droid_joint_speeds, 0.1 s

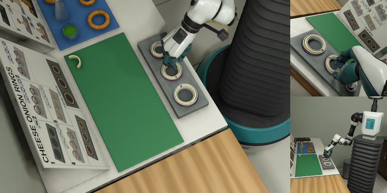R joints -14 14 125 -9 -80 37, 350 -324 860, 0 0 -100, 86 -51 0, 16, tips 15 31 124, 24 62 125, 6 62 126, -10 41 63, -22 40 57. Torso joints 388. Base. Camera 1035 -208 2065, -40 -13 -91, -32 95 1

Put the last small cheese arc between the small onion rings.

[-0.18, 1.25, -0.17, 0.84, 0.30, 0.82, 0.83, 0.000, 0.000, 0.000, 0.000, 0.000, 0.000, 0.000, 0.000, 0.000, 0.000, 0.000, 0.000, 0.000, 0.000, 0.000, 0.000, 0.000, 0.000, 0.00]
